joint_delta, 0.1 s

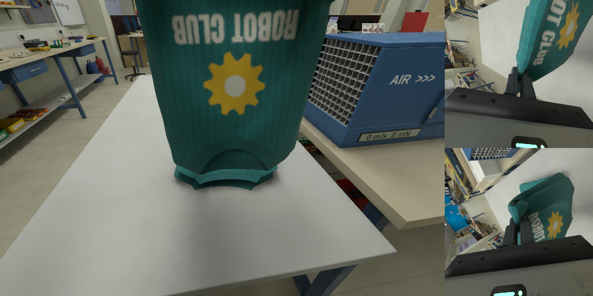R joints 150 29 -97 96 -78 88 155, 435 -93 1225, 72 1 -70, -70 -2 -72, 7. L joints 147 30 -92 96 99 -93 -22, 430 98 1225, 72 1 -70, -70 -2 -72, 7. Torso joints 289. Base. Head 3 35. Camera 128 4 1179, 81 4 -58, 5 -100 0

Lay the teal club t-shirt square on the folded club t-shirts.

R484513498526489476506498 L493509493531490503532499 B500500500 E500499
